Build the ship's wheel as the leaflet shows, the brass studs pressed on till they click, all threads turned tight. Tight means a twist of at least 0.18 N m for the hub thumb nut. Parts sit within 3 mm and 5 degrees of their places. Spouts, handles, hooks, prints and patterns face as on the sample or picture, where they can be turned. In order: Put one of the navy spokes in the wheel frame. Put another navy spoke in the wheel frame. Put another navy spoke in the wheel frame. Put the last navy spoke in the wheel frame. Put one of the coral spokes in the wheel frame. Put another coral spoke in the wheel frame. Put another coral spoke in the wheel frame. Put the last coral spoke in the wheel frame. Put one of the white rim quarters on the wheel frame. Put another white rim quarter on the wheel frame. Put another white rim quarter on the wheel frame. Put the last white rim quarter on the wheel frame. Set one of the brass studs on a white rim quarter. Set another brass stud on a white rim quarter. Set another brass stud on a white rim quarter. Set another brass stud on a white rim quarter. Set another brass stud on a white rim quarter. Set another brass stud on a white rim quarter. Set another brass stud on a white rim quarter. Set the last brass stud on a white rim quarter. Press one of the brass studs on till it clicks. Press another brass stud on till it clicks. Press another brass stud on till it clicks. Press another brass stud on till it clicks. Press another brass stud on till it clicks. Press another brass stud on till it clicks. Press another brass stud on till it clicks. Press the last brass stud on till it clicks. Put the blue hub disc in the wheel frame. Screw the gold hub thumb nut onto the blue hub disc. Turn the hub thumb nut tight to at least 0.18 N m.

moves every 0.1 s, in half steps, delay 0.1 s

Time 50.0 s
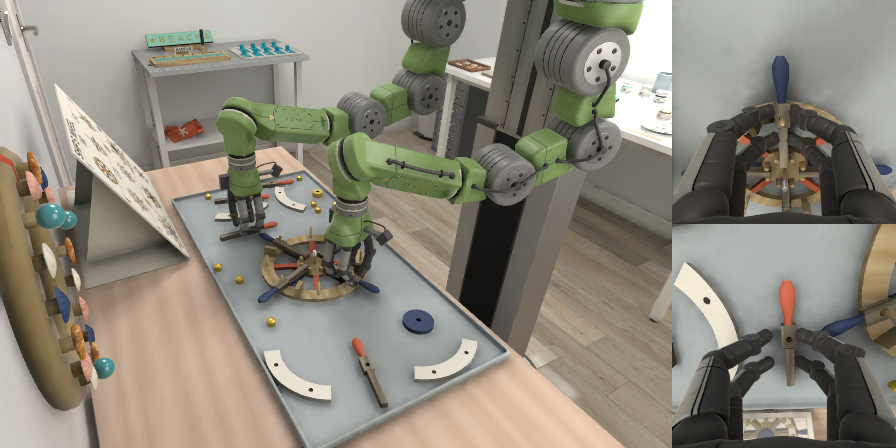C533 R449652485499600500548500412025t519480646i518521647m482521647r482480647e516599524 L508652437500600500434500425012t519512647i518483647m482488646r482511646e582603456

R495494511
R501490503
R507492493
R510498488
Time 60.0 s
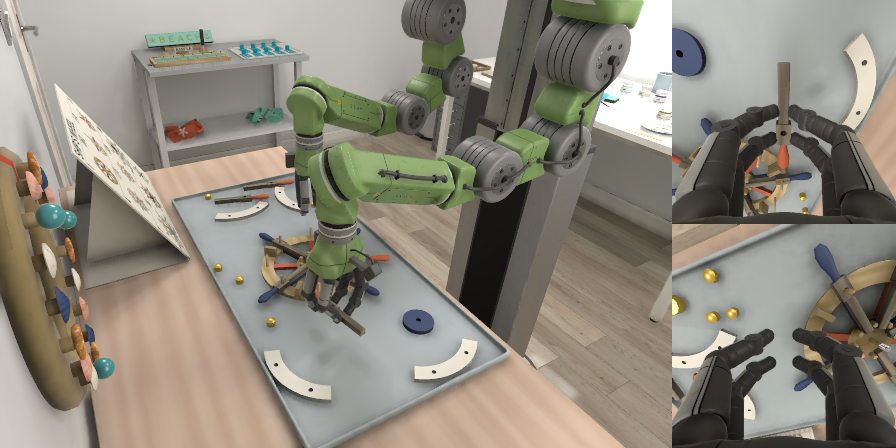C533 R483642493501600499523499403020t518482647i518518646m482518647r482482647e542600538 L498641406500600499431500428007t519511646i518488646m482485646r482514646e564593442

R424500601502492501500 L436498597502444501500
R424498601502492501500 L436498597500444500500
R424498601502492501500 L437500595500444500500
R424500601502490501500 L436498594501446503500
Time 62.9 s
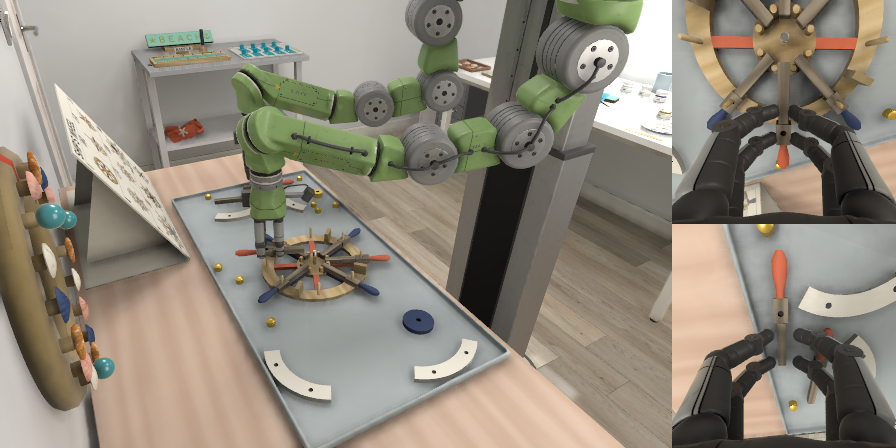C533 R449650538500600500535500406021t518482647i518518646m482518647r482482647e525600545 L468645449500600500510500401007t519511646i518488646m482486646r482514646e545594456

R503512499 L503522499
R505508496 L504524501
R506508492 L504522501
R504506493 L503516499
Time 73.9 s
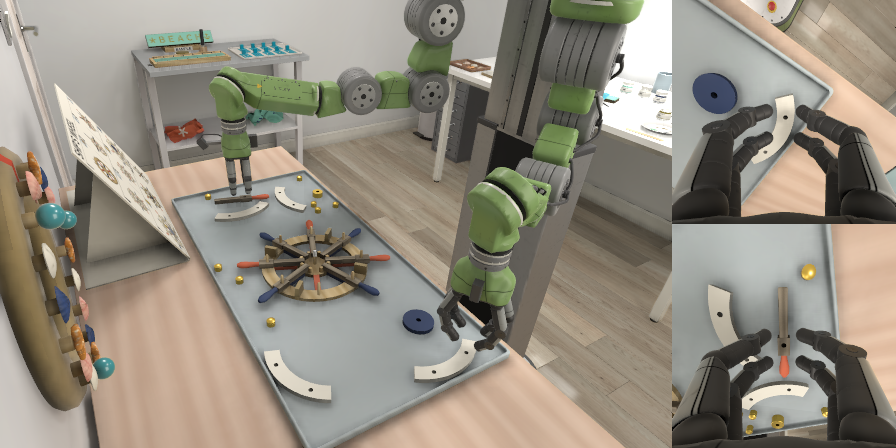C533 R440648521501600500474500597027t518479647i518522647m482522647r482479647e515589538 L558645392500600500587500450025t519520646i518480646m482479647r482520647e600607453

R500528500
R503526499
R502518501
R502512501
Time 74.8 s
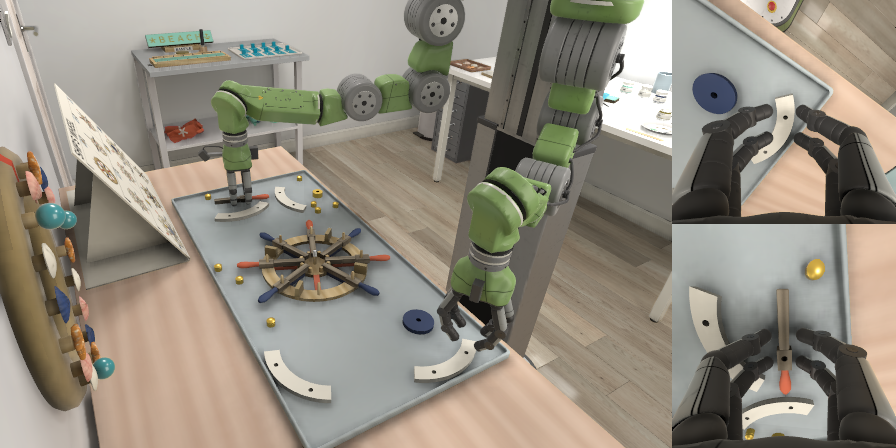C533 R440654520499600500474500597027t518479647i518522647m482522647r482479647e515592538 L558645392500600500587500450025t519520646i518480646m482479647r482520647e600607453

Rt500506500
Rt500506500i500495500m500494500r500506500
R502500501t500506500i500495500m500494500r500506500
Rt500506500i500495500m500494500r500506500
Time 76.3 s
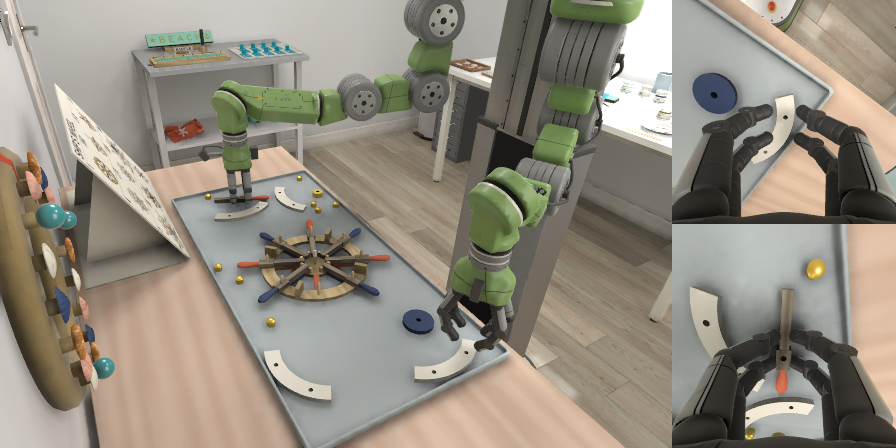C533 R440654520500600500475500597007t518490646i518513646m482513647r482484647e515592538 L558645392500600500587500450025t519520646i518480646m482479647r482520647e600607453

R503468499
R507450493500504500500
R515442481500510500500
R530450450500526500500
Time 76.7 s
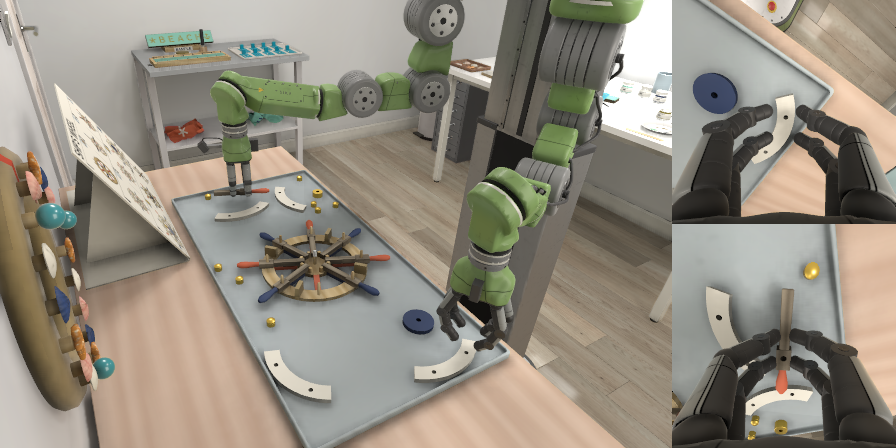C533 R441646519500600500478500597007t518490646i518513646m482513647r482484647e516589538 L558645393500600500587500450025t519520646i518480646m482479647r482520647e600607453

R547466421500542500500
R560484401500550500500
R565494394498554499500
R565500390498558499500
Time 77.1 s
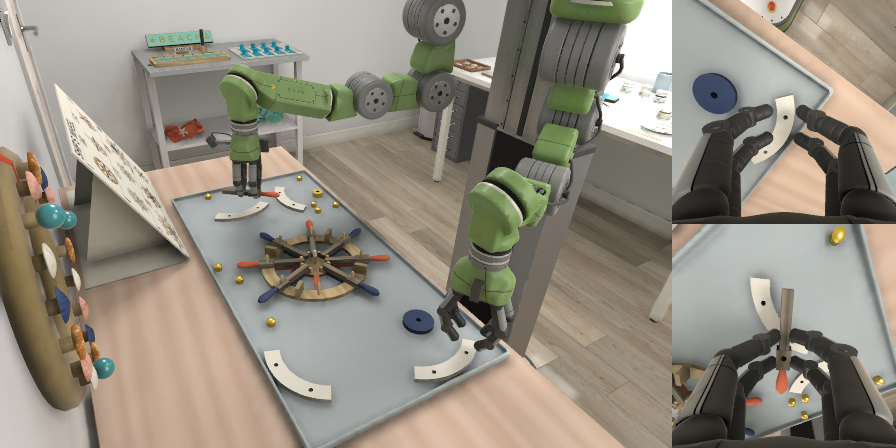C533 R452641499499600500511500599007t518490646i518513646m482513647r482484647e522591532 L558645392500600500587500450025t519520646i518480646m482479647r482520647e600607453

R565500390499558497500
R567500391498558499500
R566500393498558499500
R566498393498558499500
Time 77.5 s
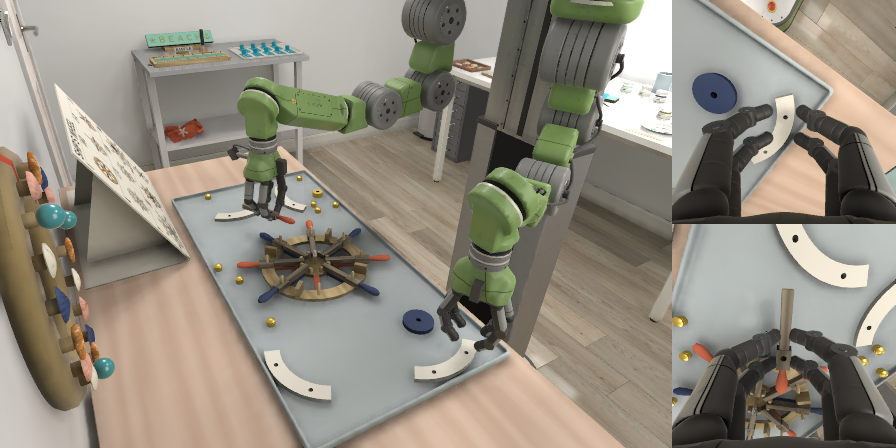C533 R466641476500600500551500586007t518490646i518513646m482513647r482484647e526594523 L558645392500600500587500450025t519520646i518480646m482479647r482520647e600607453

R566498393498556499500
R565498390498556499500
R565498390498558499500
R564498391499558502500
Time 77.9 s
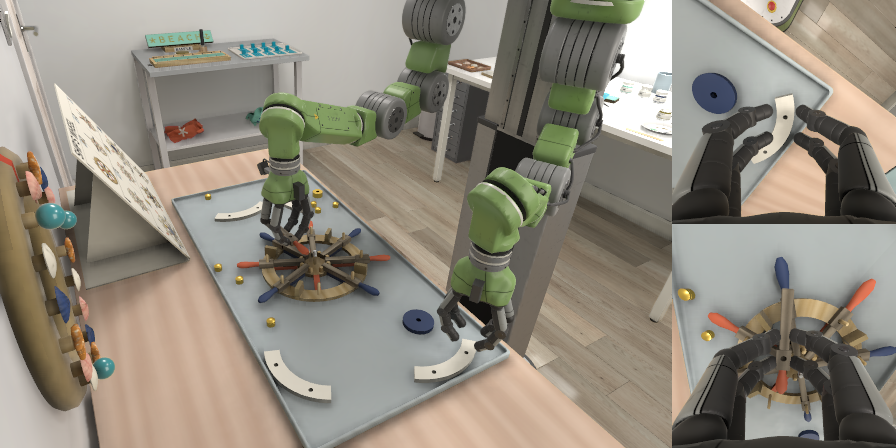C533 R479641453500600501581499559007t518490646i518513646m482513647r482484647e527595511 L558645392500600500587500450025t519520646i518480646m482479647r482520647e600607453

R564498396499556502500
R556498408497550501500
R547498425497540501500
R529498452498526499500
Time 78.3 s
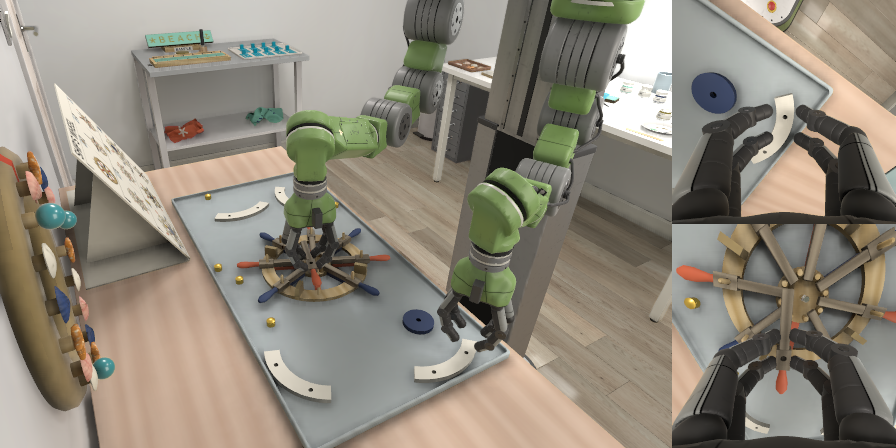C533 R491641433499600501596500526007t518490646i518513646m482513647r482484647e529594498 L558645392500600500587500450025t519520646i518480646m482479647r482520647e600607453

R514498478498514499500
R503498495
R502498501497502501500
hold
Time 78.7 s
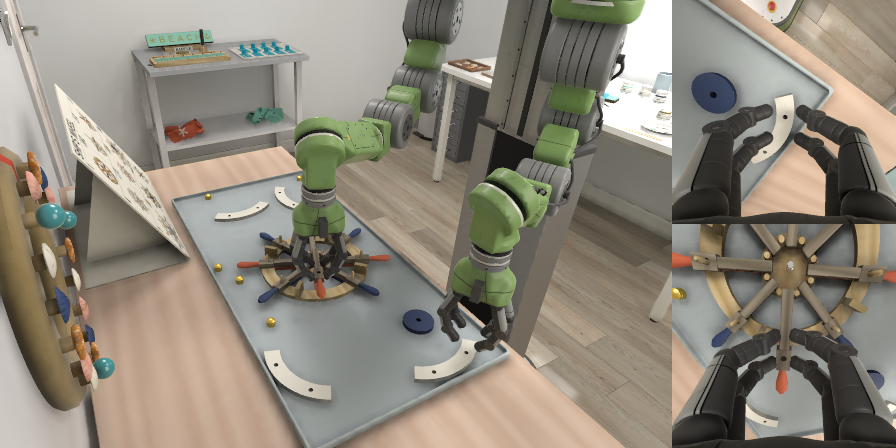C533 R493641429500600501598500520007t518490646i518513646m482513647r482484647e529593496 L558645392500600500587500450025t519520646i518480646m482479647r482520647e600607453

hold
hold
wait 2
R501510506 L501508503
R501522506498498499500 L499518502
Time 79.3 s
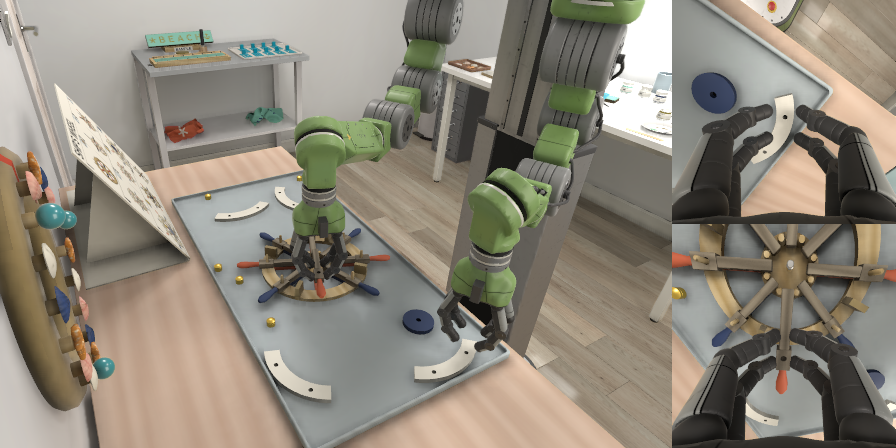C533 R493641429500600500598500520007t518490646i518513646m482513647r482484647e529594496 L558646392500600500587500450025t519520646i518480646m482479647r482520647e600608453

R501524506 L499524502
R501518503 L499524502
R501520503 L502522501
R501524503 L502516501
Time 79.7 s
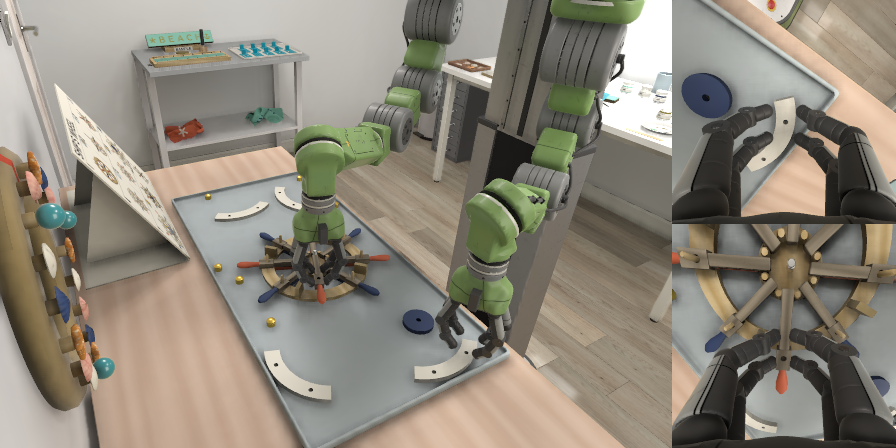C533 R493646430500600500598500521007t518490646i518513646m482513647r482484647e530597497 L558651392500600500587500450025t519520646i518480646m482479647r482520647e600611453

R501524503 L501512503
R501522503 L501506503
R502516501 L501502503
R501510503
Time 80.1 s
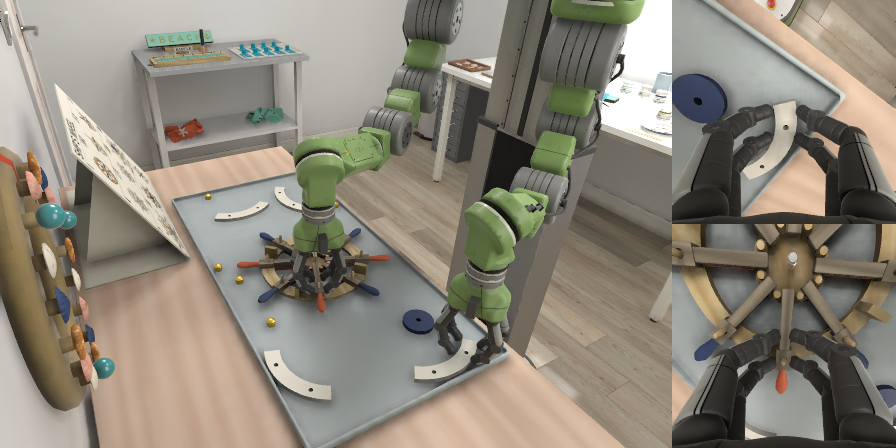C533 R493652430500600500598500521007t518490646i518513646m482513647r482484647e530599497 L558653392500600500587500450025t519520646i518480646m482479647r482520647e600612453

hold
hold
R501498503t500508496i500488495m500487494r500514494 Lt500498500i500502500m500503500r500497500
R501496503t500503499i500496499m500495499r500505499 Lt500495500i500504500m500505500r500495500
R501494503t500499500i500501500m500501500r500499500 Li500504500m500505500r500495500
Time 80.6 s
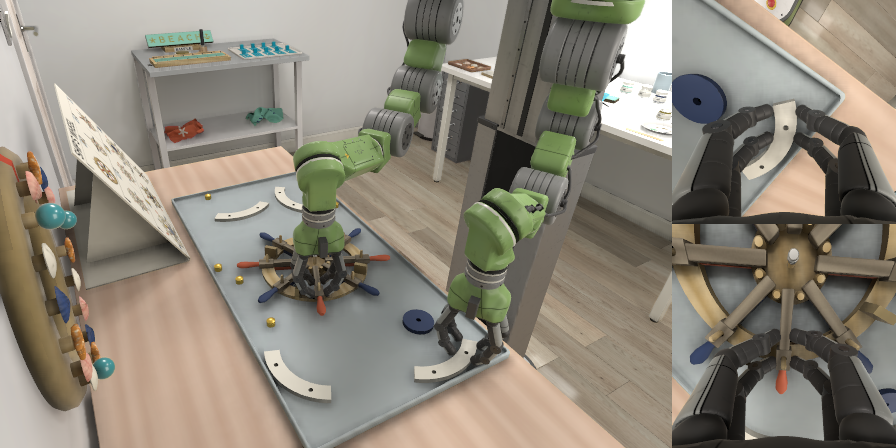C533 R493652430500600500598500521008t518490646i518513646m482513647r482484647e530599498 L558653392500600500587500450021t519519647i518481646m482481647r482519647e600612453

R501490503t500499500i500501500m500501500r500499500 Lt500498500i500501500m500501500r500500499
R501474503t500498500i500501500m500502500r500498500 Lt500497498i500506498m500507497r500493497
R501460503t500498500i500502500m500502500r500498500 Lt500495498i500508497m500510496r500491497
R501456503t500493500i500506500m500505500r500495500 Lt500494498i500509497r500491498
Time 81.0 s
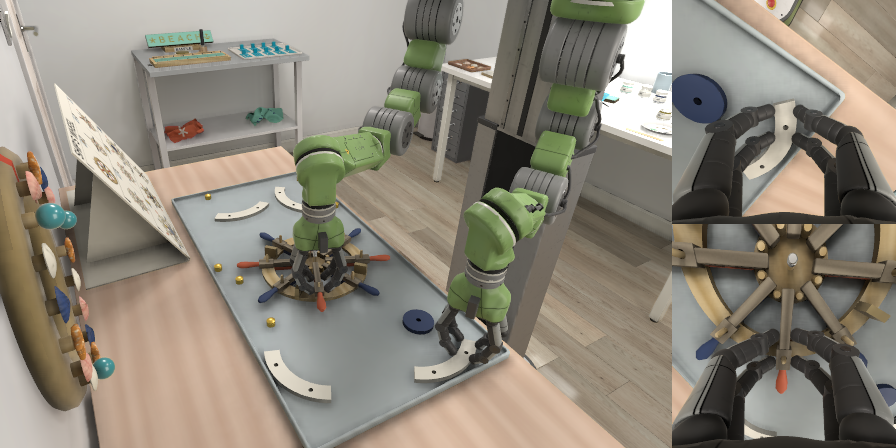C533 R493648430500600499598500521012t518487647i518516647m482516647r482481647e530597497 L558653392500600500587500450015t519515646i518484646m482484646r482516646e600612453

R501462503t500492500i500506500 Lr500492498
R502472501i500503500r500498499 Lt500497499i500507498m500509497r500490497
R500484500i500501500r500501499 Lt500497499i500509497m500510497r500489496
R502492501m500501499 Lt500496498i500510496m500511496r500488495
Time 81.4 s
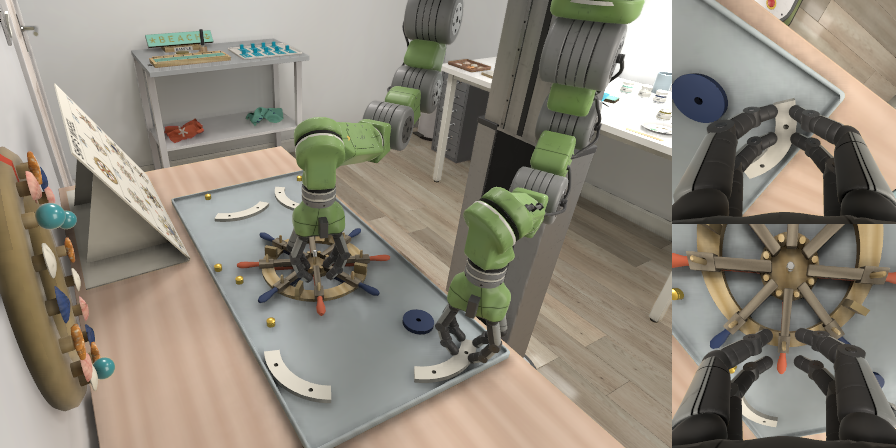C533 R493642430500600499598500521025t518480647i518520647m482520647r482478647e529594497 L558653392500600500587500450011t519513645i518485645m482485646r482516646e600612453

Lt500495498i500511496m500513495r500487495
Lt500494497i500512495m500514494r500485494
Lt500493497i500514495m500515494r500484494
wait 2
R494500513500506500500 L502488501
R482500527500514500500 L501470503
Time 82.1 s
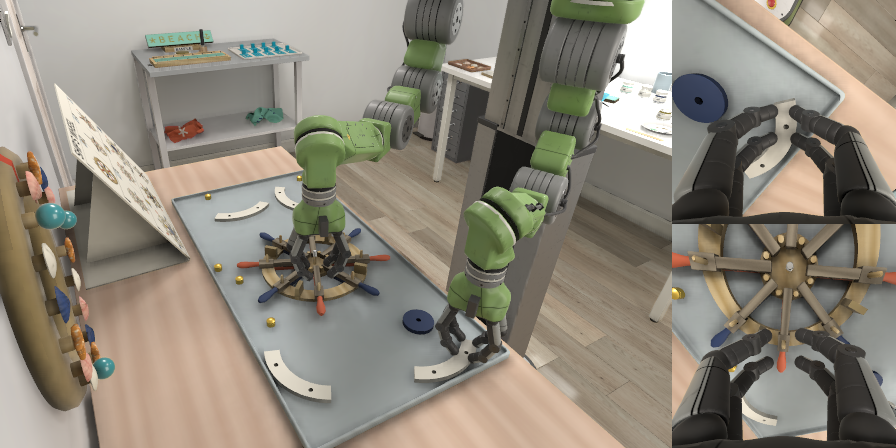C533 R493642430500600500598500521025t518480647i518520647m482520646r482479646e529594497 L558653392500600500587500450011t519513645i518485646m482485646r482516646e600612453

R464498555500526500500 L492448504
R448498583500536500500 L479438510
R438498598500544500500 L444448523
R436500601500546500500 L414466537500502500500
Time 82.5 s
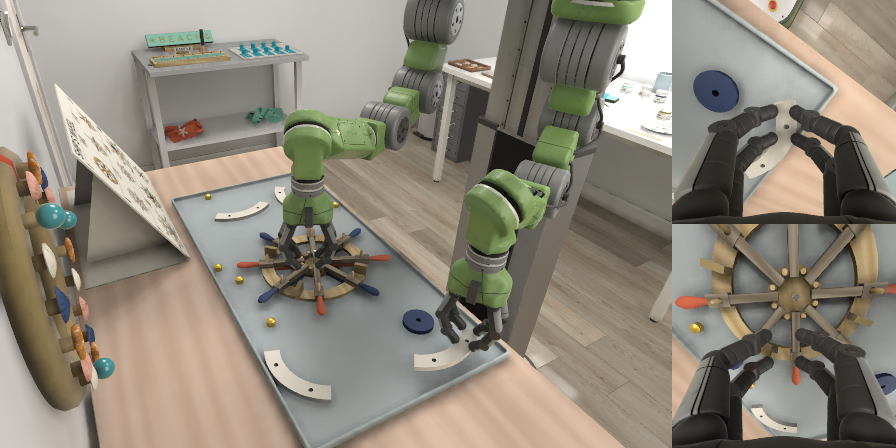C533 R485642442500600499600500500025t518480647i518520647m482520646r482479646e527598506 L555643393500600500587500450011t519513645i518486646m482485646r482516646e597605451

R434500600501548498500 L399484548500504500500
R435500599501548498500 L397494554500504500500
R435500599503548499500 L403498563500504500500
R436500601502546501500 L413498570501504503500
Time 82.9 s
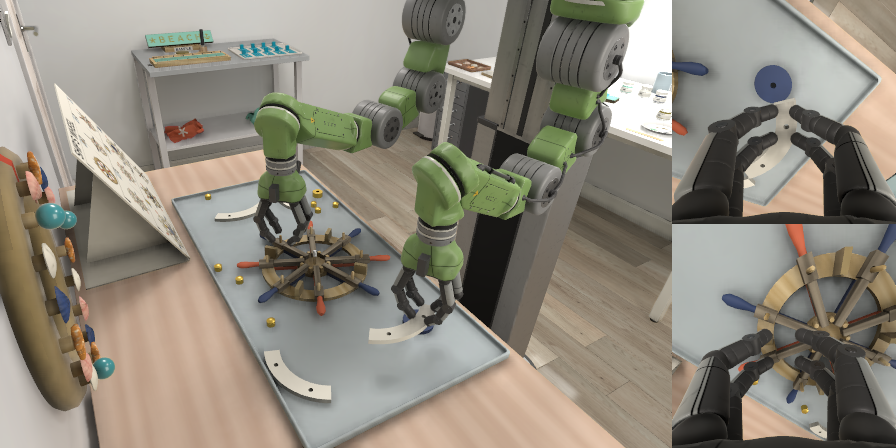C533 R471642463501600499594499466025t518480647i518520647m482520646r482479646e523601517 L534640403501600500585499448011t519513645i518486646m482485646r482516646e588604449

R436498601502546501500 L425498578501504503500
R436498601502546501500 L433498583501504503500
R437500600502546501500 L442498589502506501500
R439502596500546500500 L452498591
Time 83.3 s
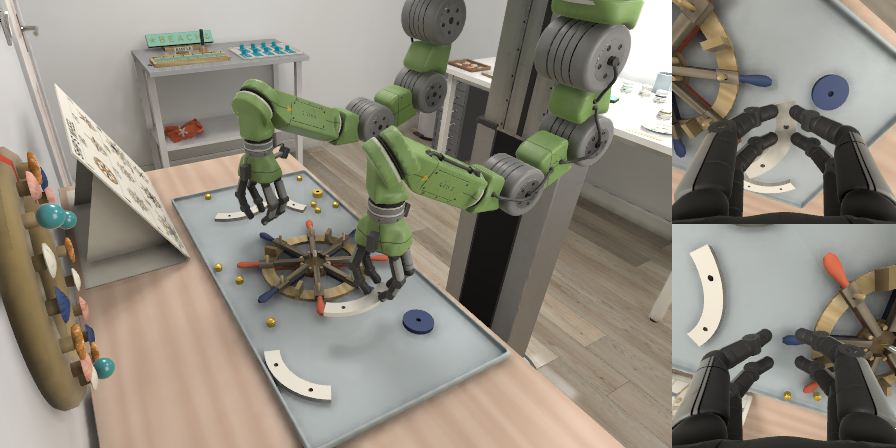C533 R457642484500600499577499437025t518480647i518520647m482520646r482479646e519602525 L518640419501600500584499445011t519513645i518486646m482485646r482516646e582605451

R445508584500540500500 L466498585502504501500
R455516571502532501500 L476500573
R472518546502522501500 L487500549501502503500
R487514523502512501500 L496498524
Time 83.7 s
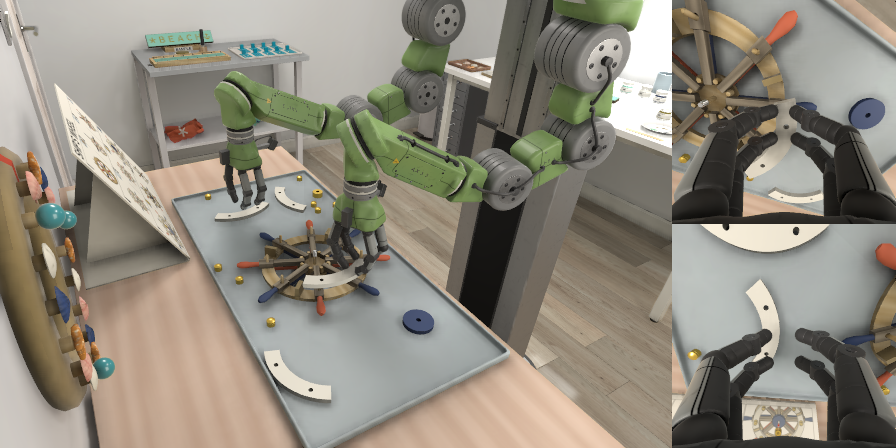C533 R446644501501600499557499418025t518479647i518520647m482520646r482479646e514604530 L511640436501600500582499443011t519513645i518486646m482485646r482516646e580605455

R497508508 L502498508
hold
R503498499500500500500 Le509458501
Le509458501
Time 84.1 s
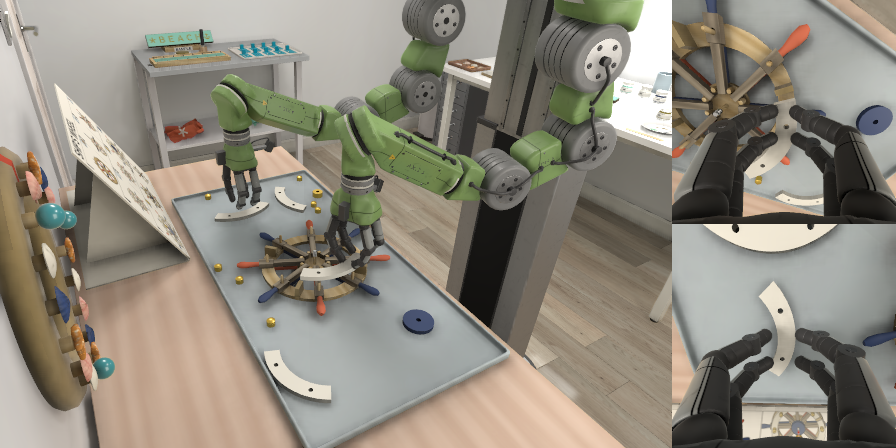C533 R445646502500600500555500416025t518479647i518520647m482520646r482479646e514604530 L510640438500600500582500443011t519513645i518486646m482485646r482516646e580605456

Le509458501
Le509458501
R503498499
R504498498 L503500499
hold
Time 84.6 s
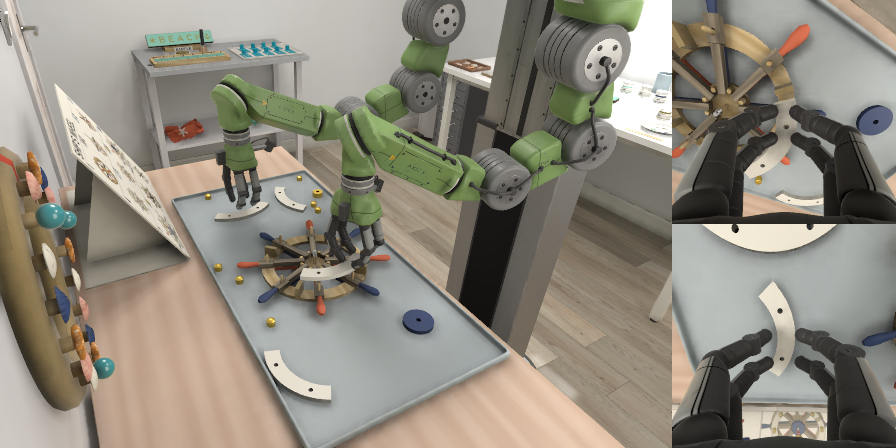C533 R445646502501600500555499416025t518479647i518520647m482520646r482479646e514604530 L510640438500600500582500443011t519513645i518486646m482485646r482516646e580605456

L503498499
hold
hold
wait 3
R503506499 L503512499
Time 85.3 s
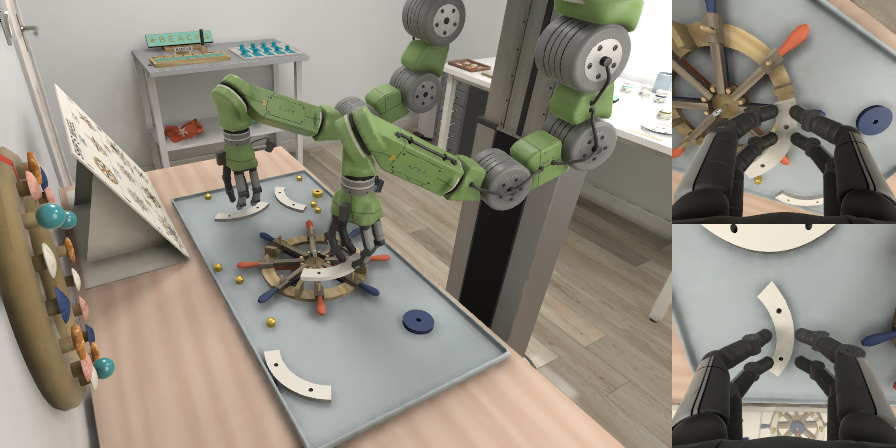C533 R445646502501600500555499416025t518479647i518520647m482520646r482479646e514604530 L510640438500600500582500443011t519513645i518486646m482485646r482516646e580605456

R503516499 L503524499
R503522499502498501500 L503526499
R503522499 L502520501
R502520501 L502518501
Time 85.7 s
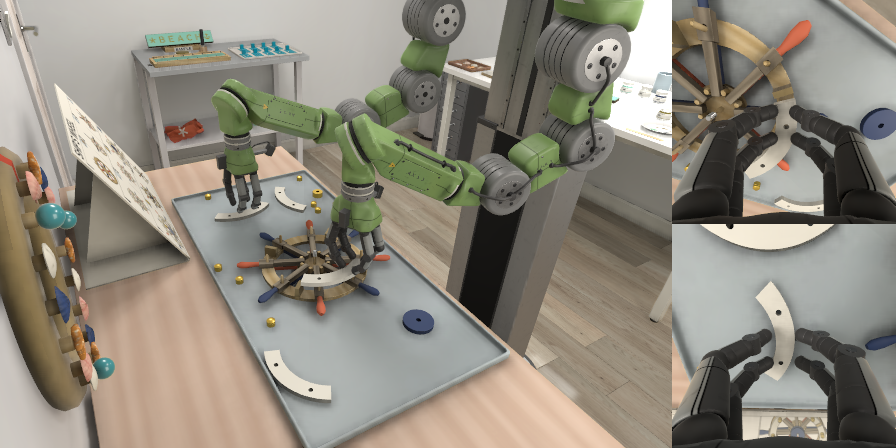C533 R446650502500600500555500417025t518479647i518520647m482520646r482479646e515607530 L511644438500600500582500443011t519513645i518486646m482485646r482516646e581609456

R502516501 L503520499
R502510501 L503516499
R502506501 L503508499
L502502501
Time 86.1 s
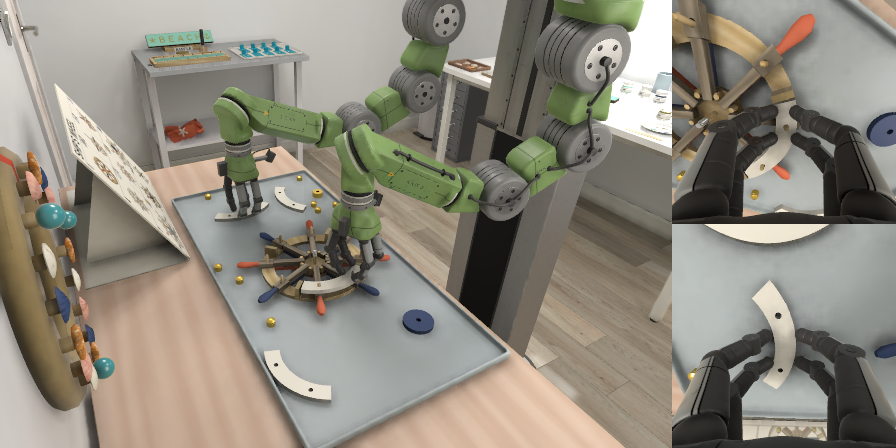C533 R445653502500600500555500417025t518479647i518520647m482520646r482479646e515608531 L510648438500600500582500443011t519513645i518486646m482485646r482516646e581612456

hold
hold
Rt500505500i500495500m500496500r500505500 L502500501t500494497i500512495m500513494r500485494
L502498501t500499499i500506497m500507497r500492497
R503500499t500505500i500495500m500496500 L502496501t500504501i500498500m500499500r500499500
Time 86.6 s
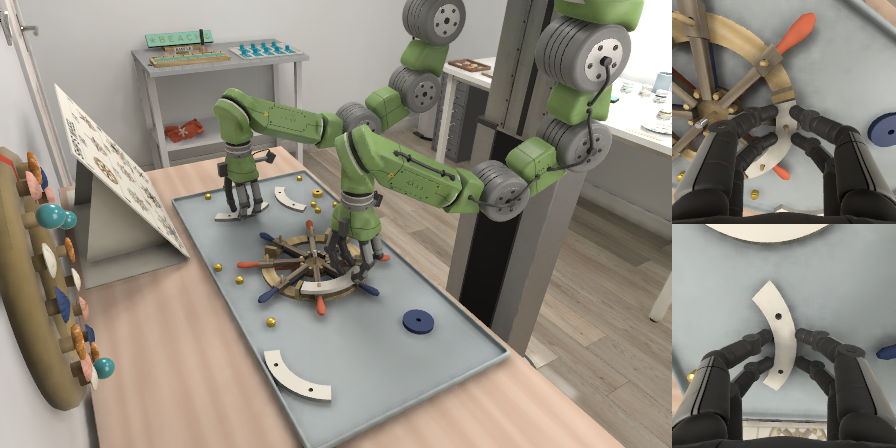C533 R445653502500600500555500417021t518482647i518519647m482519646r482481647e515608531 L510648438500600500582500443011t519513645i518486646m482485646r482516646e581612456

R503500499t500501500i500499500m500500501r500501500e500502500 L503492499t500505502i500496501m500496501r500502500e500486500
Rt500505498i500493497m500494498r500506498e498504499 L503484499t500505502i500495502e500478500
Rt500506497i500491496m500492497r500509497 L502478501
Rt500507498i500490497m500491497r500509497 L502476501
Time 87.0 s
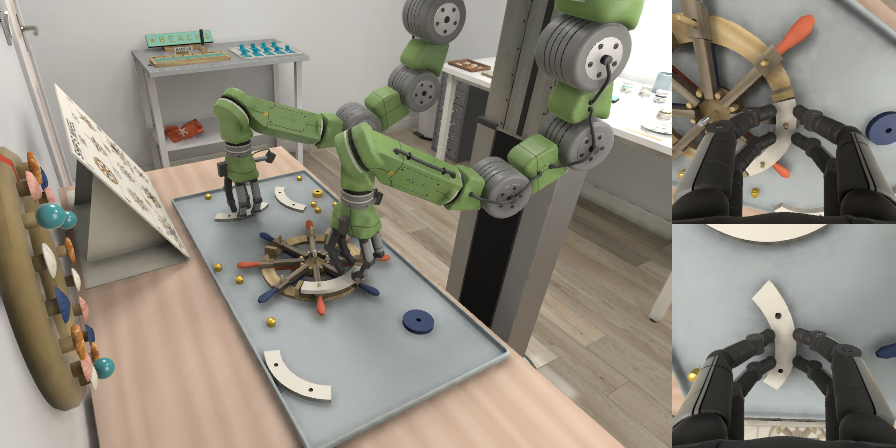C533 R445653502500600500555500417015t518485646i518516646m482516646r482484646e515608530 L511646438500600500582500443020t519518647i518482647m482482647r482518646e581608456

Ri500491497r500509497 L502476501
Rt500505499i500490497m500491497r500511497 L502482501
Rt500506498i500488496m500490496r500512496 L502490501
Rt500507497i500487495m500488495r500513495
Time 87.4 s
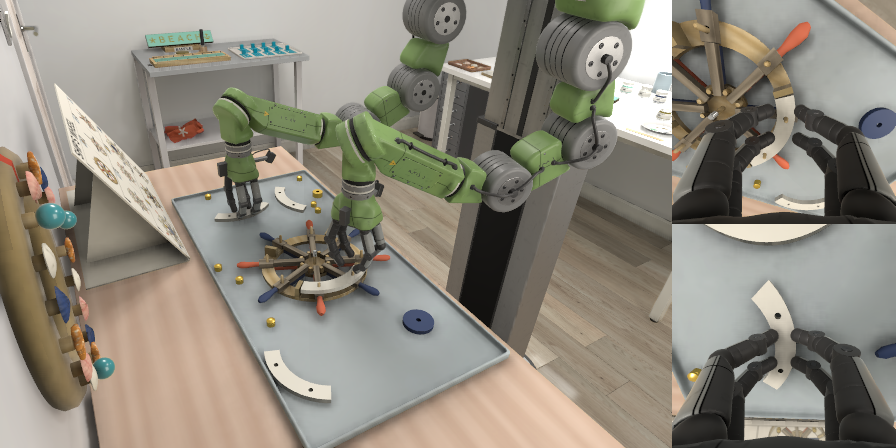C533 R445653502500600500555500417013t518487646i518516646m482515646r482484646e515608530 L511642438500600500582500443021t519519647i518481647m482482647r482518646e581606456

Rt500508496i500486494m500487494r500514494 L501498498
Rt500509496i500484494m500486494r500516494
hold
hold
R502488501 L498498492500506500500
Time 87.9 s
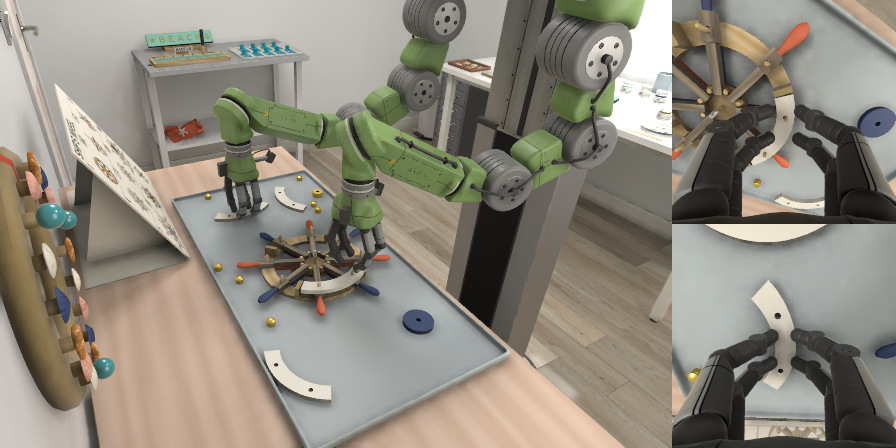C533 R445653502500600500555500417013t518487646i518515646m482515646r482484646e515608530 L511641438500600500582500443021t519519647i518481647m482482647r482518646e581606456

R504470501 L494498477500514500500
R509448497499496502500 L487500451500528500500
R521440490500488500500 L482500429500542500500
R549448473500468500500 L477498415500550500500
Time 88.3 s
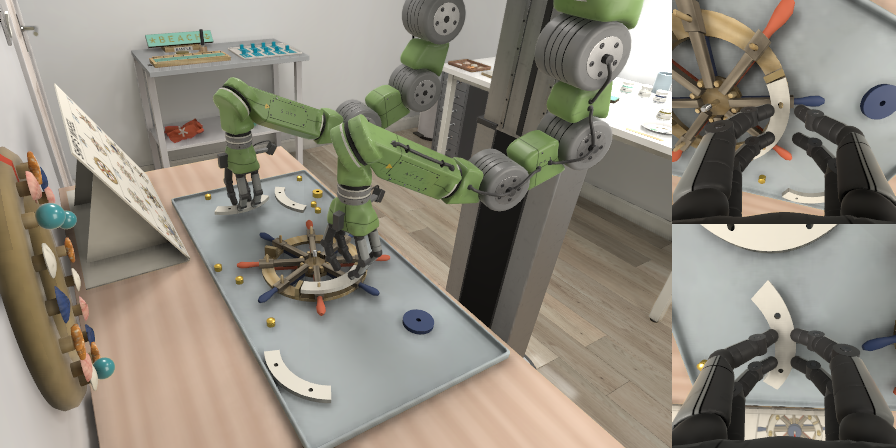C533 R447644501499600500558500419013t518487646i518515646m482515646r482484646e515605530 L508642428500600500570500428021t519519647i518481647m482481647r482518646e577604452

R580466455500450500500 L475498411500552500500
R601484442501438498500 L476498410499552502500
R610494438501432498500 L476498410499552502500
R613500438501428498500 L476498410499552502500
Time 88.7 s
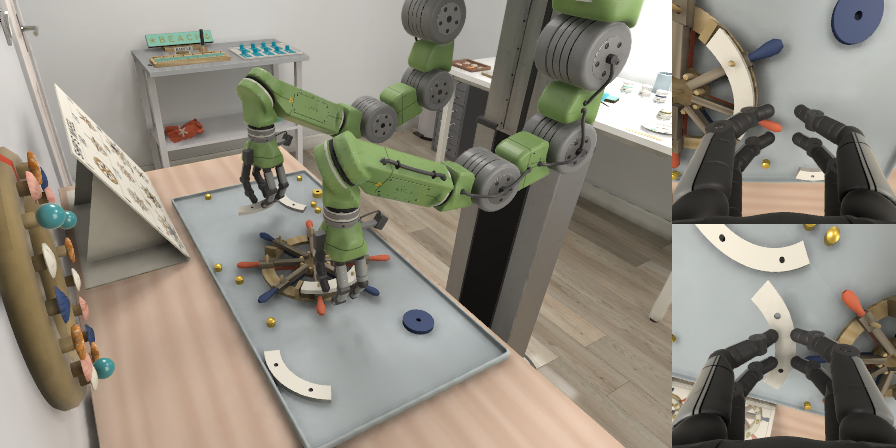C533 R466640490499600500586501449013t518487646i518515646m482515646r482484646e528603529 L502642410501600501538500408021t519519647i518481647m482481647r482518646e568599443

R614500436501428498500 L474498409499552502500
R612500435501430498500 L473498410499552502500
R611500437499430497500 L473498410498552503500
R611502437499428497500 L475498411498552503500
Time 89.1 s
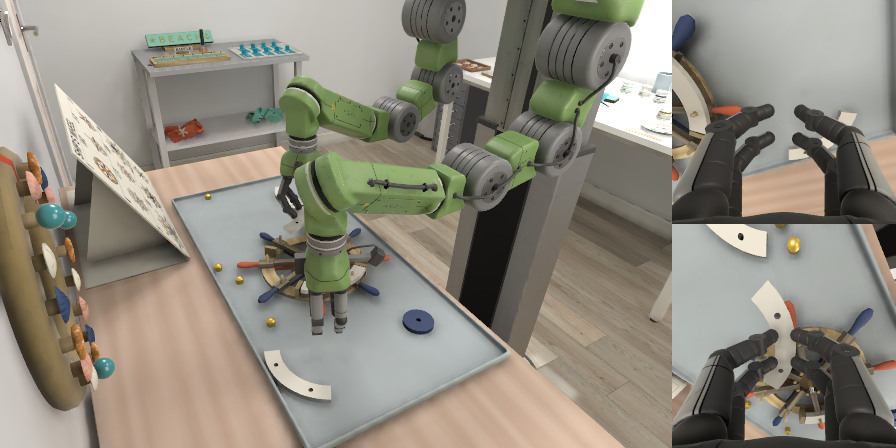C533 R489640477499600501600501497013t518487646i518515646m482515646r482484646e539603529 L496642391501600501502501400021t519519647i518481647m482481647r482518646e559592432

R609502440499430497500 L475500414497552501500
R597500447498438499500 L478506424497546501500
R581500457498450499500 L481514437498538503500
R554500473499466497500 L488518461498524503500
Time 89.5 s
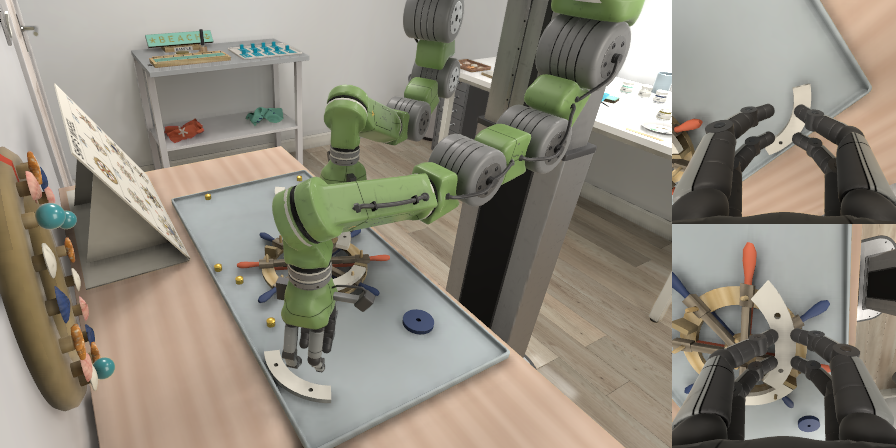C533 R509640465499600500591501541013t518487646i518515646m482515646r482484646e546602529 L491643374501600501469501405021t519519647i518481647m482481647r482518646e552583421

R528500487501482498500 L493514481499512502500
R511500495 L499508494
R504498501498498499500 L502502501499502502500
hold
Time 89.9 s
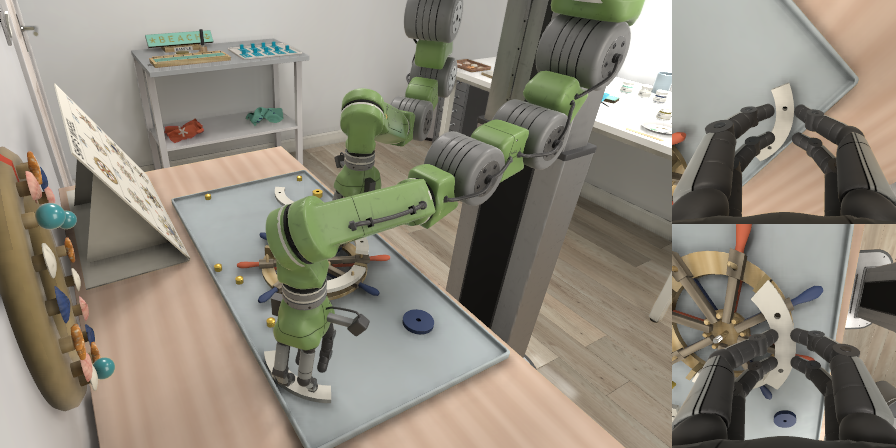C533 R512640463500600501588500548013t518487646i518515646m482515646r482484646e547602528 L490646371500600501464501407021t519519647i518481647m482481647r482518646e551582419

hold
hold
L501498503
R499500502 L499498504
hold
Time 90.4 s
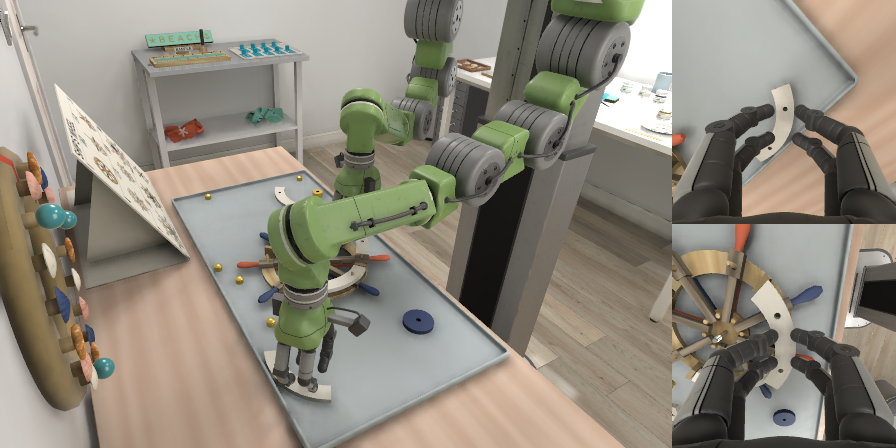C533 R512640463500600500588500548013t518487646i518515646m482515646r482484646e547602528 L490646371500600500464500407021t519519647i518481647m482481647r482518646e551583419

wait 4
R501500503
hold
hold
hold
R502510504 L501506503e494512498
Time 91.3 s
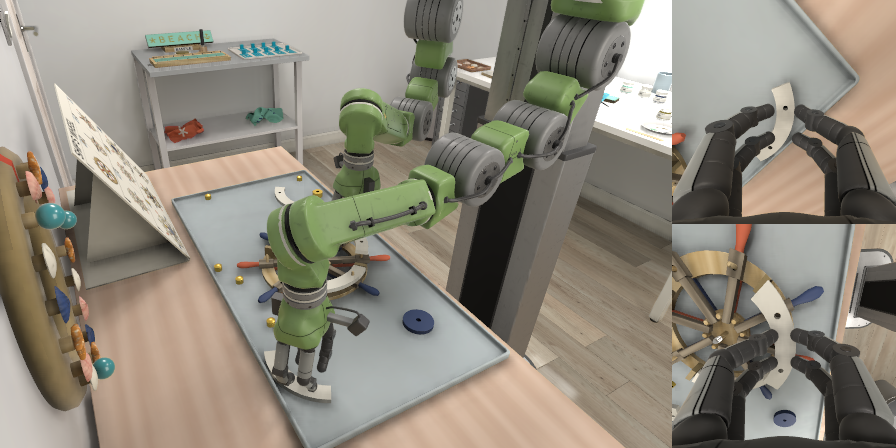C533 R512640463500600500588500548013t518487646i518515646m482515646r482484646e547602528 L490646371500600500464500407021t519519647i518481647m482481647r482518646e551583419

R504520505499502502500 L501514503e499512502
R504522505e502514504 L501522503498500499500e497510501
R502518501e502500504 L502520501
R502520501e500506500 L502522504e498502499
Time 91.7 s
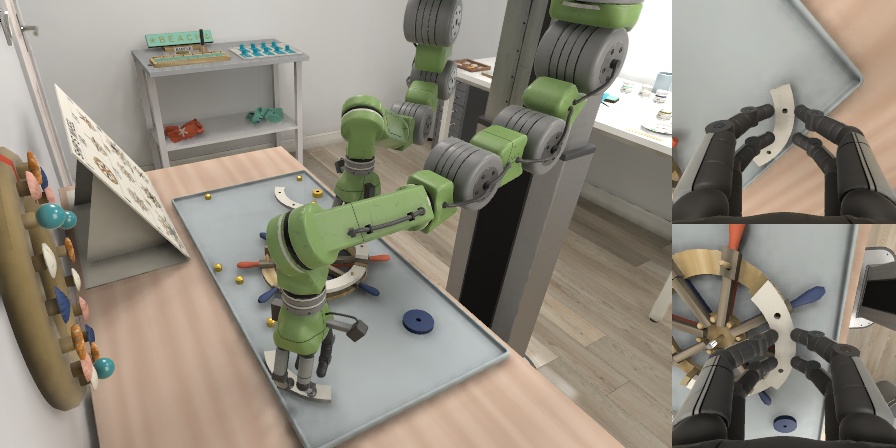C533 R512644464499600500588500548013t518487646i518515646m482515646r482484646e547604529 L490650371501600500464500407021t519519647i518481647m482481647r482518646e551585419

R502520501e498506499 L501516503e498508499
R501516503 L501510503e498508499
R501508503 L502506501
R501502503
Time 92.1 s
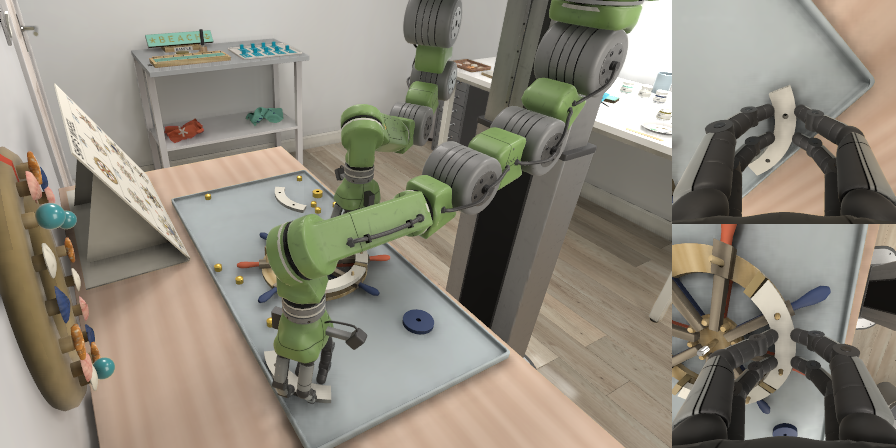C533 R512648464499600500588501548013t518487646i518515646m482515646r482484646e548606530 L490653371501600500464500407021t519519647i518481647m482481647r482518646e551586419

hold
hold
Li500501499
hold
L503500502m500501500
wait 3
Rt500508497i500486494m500487495r500515494 Lt500495498i500505498m500506498r500495498
R501498503t500503499i500493497m500493498r500508497 Lt500493498i500508498m500509497r500492498
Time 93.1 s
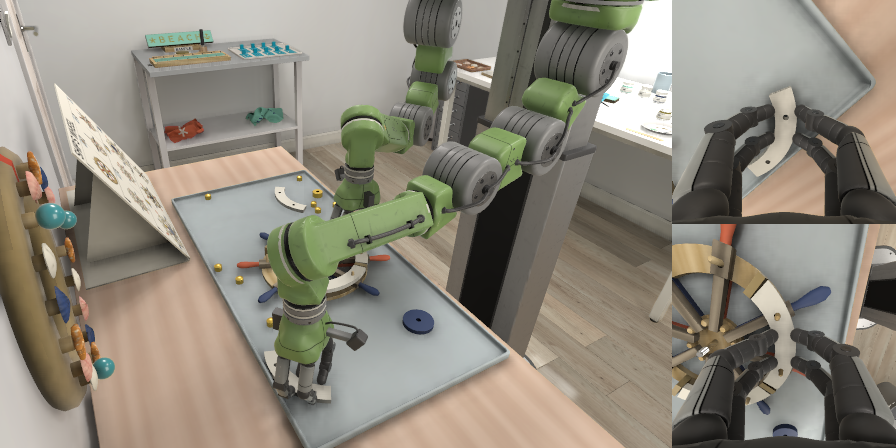C533 R512648464499600500588501548013t518487646i518515646m482515646r482484646e547606530 L490653371500600500464500407020t519518647i518482646m482482647r482518646e551587419

R501496503t500497500i500501500m500501500r500500499 Lr500492498
R502492501t500495500i500503500m500503500r500497500 Lm500507498
R502484501t500495501i500504501m500504501 Lt500497499i500507498m500508498r500493498
R502478501 Lt500496498i500508497m500510497r500491497
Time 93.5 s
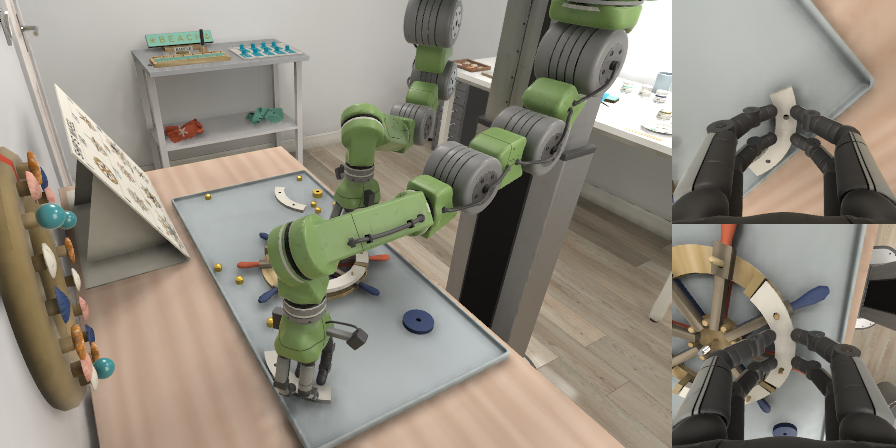C533 R512646464500600500588501547019t518482646i518517646m482517646r482482646e547605529 L490653371500600499464500407013t519514645i518485646m482484646r482516646e551587419

R500476500m500501500 Lt500495498i500510496m500511496r500490496
R500476500 Lt500494498i500511496m500512496r500489496
R499482502 Lt500493497i500512495m500513494r500487495
R501490503 Lt500492497i500513495m500515494r500486495
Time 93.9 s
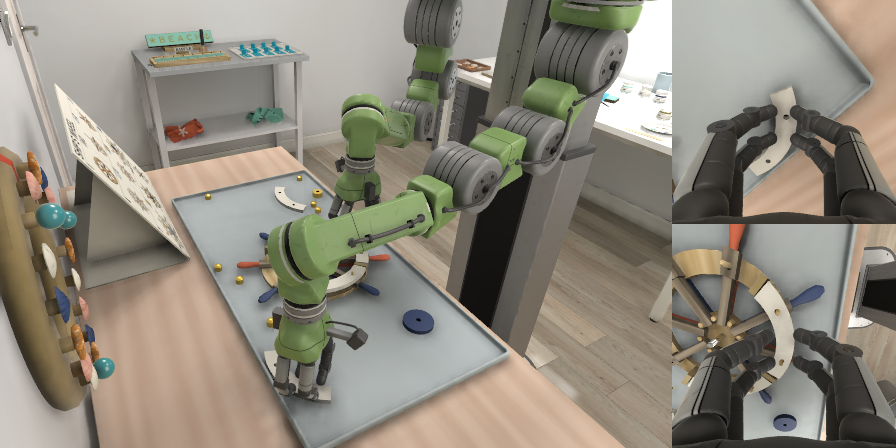C533 R512642464499600500588501548022t518481647i518518647m482518646r482481646e547602529 L490653371500600500464500407013t519514645i518485646m482484646r482516646e551587419

R502496501
hold
hold
hold
R492498512 L502488501
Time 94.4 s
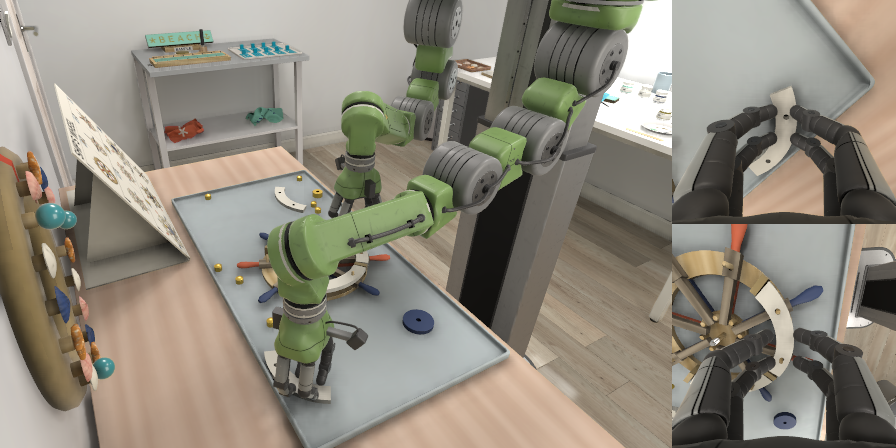C533 R512641464499600500588501548022t518481647i518519647m482518646r482481646e547602529 L490653371500600500464500407013t519514645i518485646m482484646r482516646e551587419

R483498525 L501470503
R464500551500498500500 L498448511
R446500575500496500500 L497438527500504500500
R436498590500496500500 L488446559500510500500
